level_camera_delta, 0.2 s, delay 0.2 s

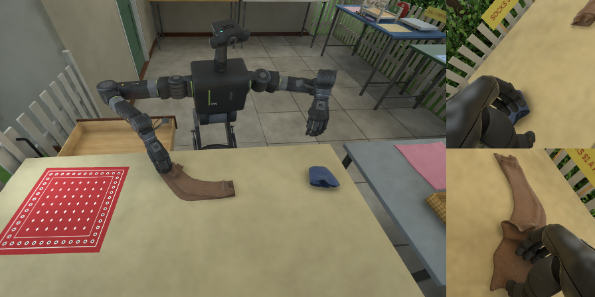R -256 764 617, 1 100 -1, 65 -1 -76, 40, tips 15 19 124, 21 74 125, 4 74 125, -13 74 122, -28 76 109. L 395 606 706, 0 100 -1, 24 1 97, 40, tips 15 -19 124, 21 -74 125, 4 -74 125, -12 -74 122, -28 -77 109. Base. Camera 902, 1 72 69, 100 -2 0

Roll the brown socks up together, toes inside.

R500503501501500500488t500507500i500493500m500494500r500491500l500492500 L500500500500500500501t500500500i500500500m500500500r500500501l500500500 B500500500
